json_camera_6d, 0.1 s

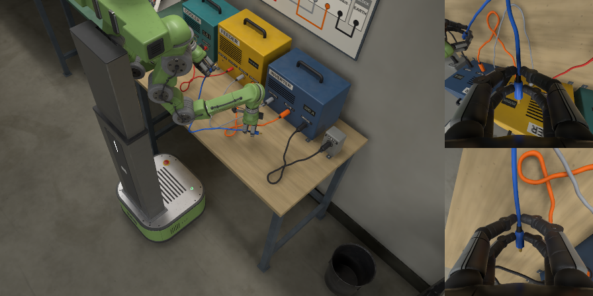R 128 -81 1831, 0 59 81, 25 -78 57, 2, tips 18 -9 147, 18 10 147, -18 14 145, -18 -12 146. L -64 -361 1840, 48 55 68, -57 -38 72, 3, tips 18 8 148, 18 -11 146, -18 -13 146, -18 13 146. Base. Camera 2337, 1 -59 -81
{"right": {"position": [0.128, -0.081, 1.831], "rotation": [-0.968, -0.206, 0.146, 0.252, -0.782, 0.570], "gripper": 0.002, "thumb": [0.018, -0.009, 0.147], "index": [0.018, 0.010, 0.147], "middle": [-0.018, 0.014, 0.145], "ring": [-0.018, -0.012, 0.146]}, "left": {"position": [-0.064, -0.361, 1.840], "rotation": [-0.661, 0.739, -0.131, -0.573, -0.384, 0.724], "gripper": 0.003, "thumb": [0.018, 0.008, 0.148], "index": [0.018, -0.011, 0.146], "middle": [-0.018, -0.013, 0.146], "ring": [-0.018, 0.013, 0.146]}, "base": [0.000, 0.000, 0.000]}

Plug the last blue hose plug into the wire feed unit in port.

{"right": {"position": [0.151, -0.125, 1.796], "rotation": [-0.981, -0.161, 0.104, 0.192, -0.788, 0.585], "gripper": 0.000, "thumb": [0.018, 0.025, 0.125], "index": [0.018, -0.035, 0.113], "middle": [-0.018, -0.027, 0.118], "ring": [-0.018, 0.029, 0.117]}, "left": {"position": [-0.083, -0.393, 1.871], "rotation": [-0.656, 0.747, -0.105, -0.592, -0.423, 0.686], "gripper": 0.000, "thumb": [0.018, -0.026, 0.125], "index": [0.018, 0.034, 0.115], "middle": [-0.018, 0.029, 0.117], "ring": [-0.018, -0.029, 0.117]}, "base": [0.000, 0.000, 0.000]}
